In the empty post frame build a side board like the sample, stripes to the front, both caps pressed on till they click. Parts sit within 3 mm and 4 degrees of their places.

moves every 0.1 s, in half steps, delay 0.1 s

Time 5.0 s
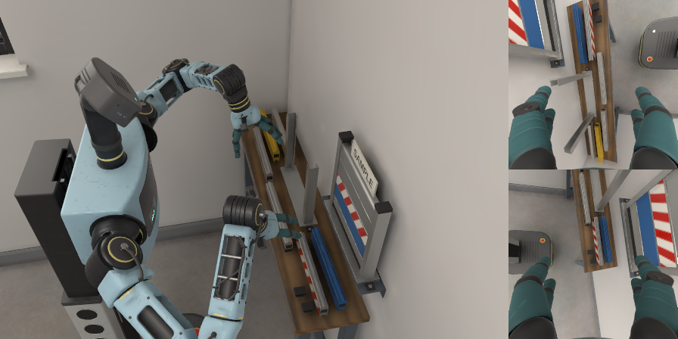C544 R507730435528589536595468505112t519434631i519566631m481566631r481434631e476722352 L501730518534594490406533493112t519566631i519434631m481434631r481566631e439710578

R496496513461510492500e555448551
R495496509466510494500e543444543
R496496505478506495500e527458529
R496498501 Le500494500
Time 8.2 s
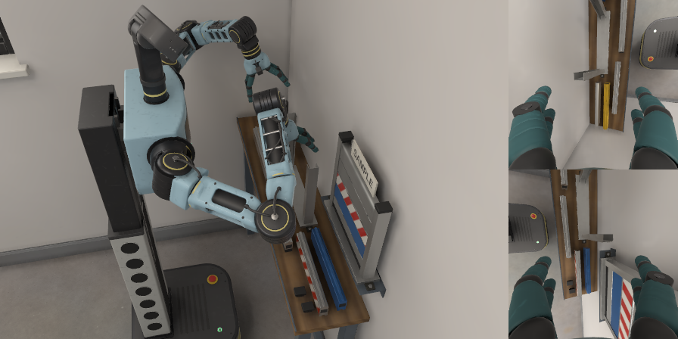C544 R525730508531593518592466518112t519434631i519566631m481566631r481434631e510713430 L510730589535593494408534483112t519566631i519434631m481434631r481566631e441710642

R495560456495502494500 L505552443502498501500t500488500i500512500m500512500r500488500
R496572451495502496500t500511500i500489500m500489500r500511500 L507562429504498501500t500489500i500511500m500511500r500489500
R498582453495502496500t500511499i500490499m500490499r500510499 L508570421t500489500i500511500m500511500r500489500
R501586456495502496500t500511500i500489500m500489500r500511500 L509572417504498501500t500489500i500511500m500511500r500489500
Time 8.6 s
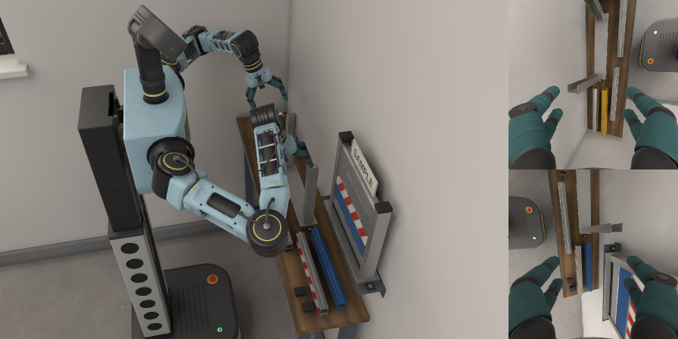C544 R525742500534593515592464517086t519449631i519552631m481552631r481448631e504715419 L511740578535594496407534483086t519551631i519448631m481448631r481552631e450716638

R502588461t500511500i500489500m500489500r500511500 L509574417t500489500i500511500m500511500r500489500
R503590463497500497500t500512500i500488500m500488500r500512500 L508576419504498499500t500489500i500511500m500511500r500489500
R503590463497500497500t500512500i500489500m500489500r500511500 L508574419t500489500i500511500m500511500r500489500
R503590463497500497500t500512500i500489500m500489500r500511500 L507574418503498499500t500489500i500511500m500511500r500489500
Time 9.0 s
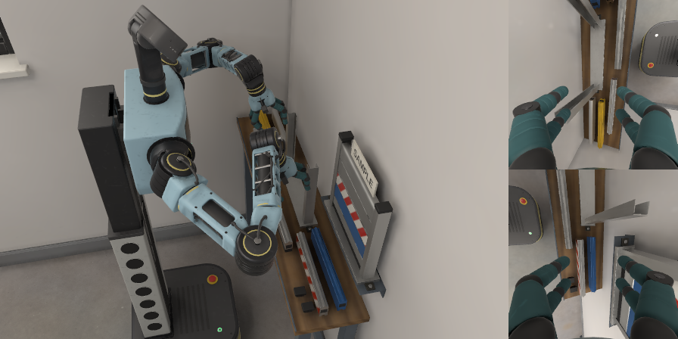C544 R525755494536593513591462518062t519462631i519540631m481540631r481460631e498718414 L513751566534594499407533482063t519538631i519459632m481459632r481541632e459722633

R505590464497502497500t500511500i500488500m500488500r500512500 L507574418502498501500t500494500i500512500m500512500r500488500
R507590464497502497500t500505500i500489500m500489500r500511500 L508576419t500495500i500505500m500505500r500495500
R513590466497502497500t500504500i500494500m500494500r500506500 L508576421504498501500t500496500i500506500m500506500r500494500
R518588468497500497500i500498499m500498499r500502499 L508576421t500493498i500508498m500508498r500492498
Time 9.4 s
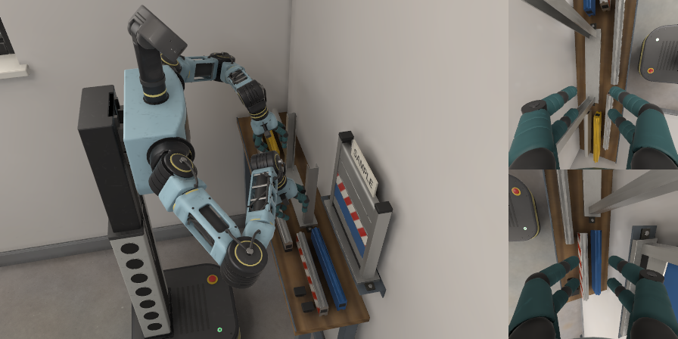C544 R527772488537592511591461517037t519474631i519527632m481527632r481473632e490722407 L515766551533594501407533482042t519529632i519470632m481470632r481530632e470732620

R525582472497500497500t500506499i500493498m500493498r500507498 L508574421t500498499i500502499m500502499r500498499
R532574477t500501500i500498500m500498500r500502500 L508574421502498501500i500501500m500501500r500499500e536532432
R539568483499500497500 L510574421t500502501
R546562487499500497500 L510576421504498499500
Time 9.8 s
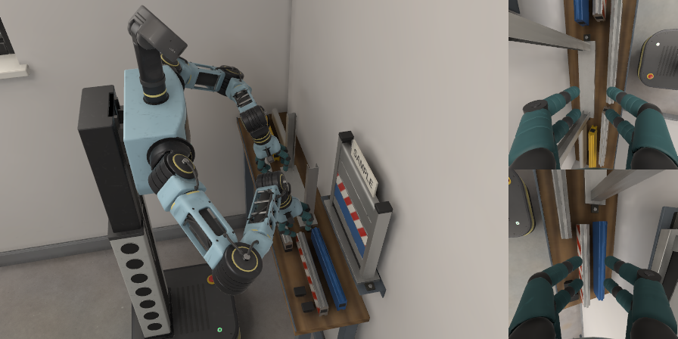C544 R533786483538592509590461518031t519477631i519524631m481524631r481476631e488725406 L516779537533594503407533481037t519526631i519474631m481474631r481526631e476738608

R552558489 L510576421
R553554491499502497500 L508576421502500501500
R550548495 L508574421502500501500
R541538496 L509572425502498501500
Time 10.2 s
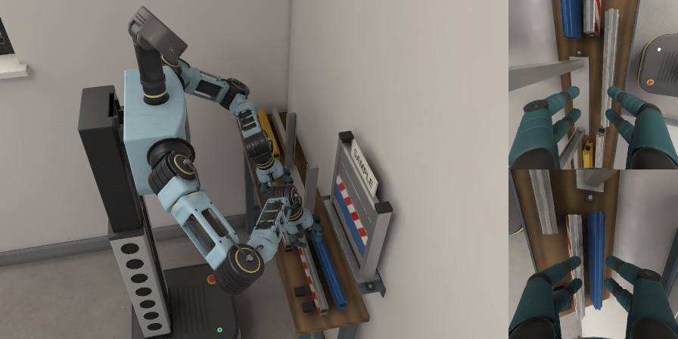C544 R540795481539592508590460518033t519476631i519525631m481524631r481476631e489728408 L518790526532595505407533481037t519527631i519473631m481473631r481526631e479742598

R528524498499500497500 L507560437
L506546454
L500526473
L499512489
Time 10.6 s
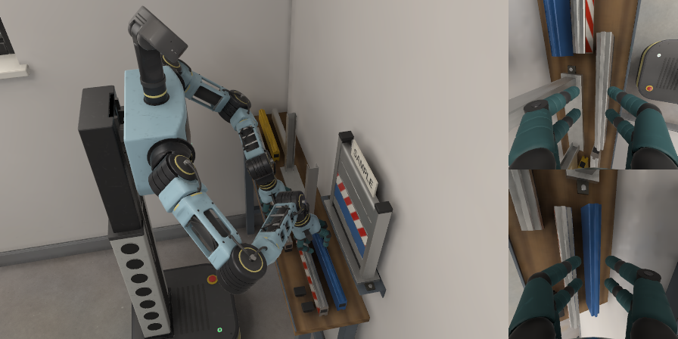C544 R545799481540591508590460518033t519476631i519525631m481525631r481476631e490730410 L519800515532595507407533481037t519527631i519474631m481474631r481526631e480746585

hold
L499500502500500500500
hold
hold
hold
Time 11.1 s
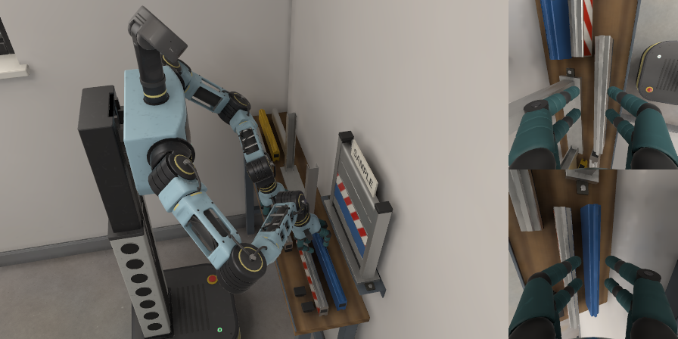C544 R545799481540591508590459518033t519476631i519525631m481525631r481476631e490730410 L520801514532595507407533481037t519527631i519473631m481474631r481526631e480747584

hold
R495496503 L499500504
hold
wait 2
L495512517
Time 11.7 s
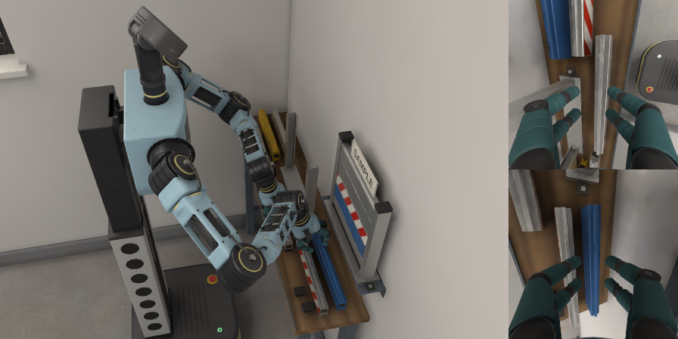C544 R545799481540591508590459518033t519476631i519525631m481525631r481476631e490730410 L520801515532595507407533481037t519527631i519473631m481473631r481526631e480747584

L492528533
L490544547e483506541
L488550553e480506544
L490552547e482508536
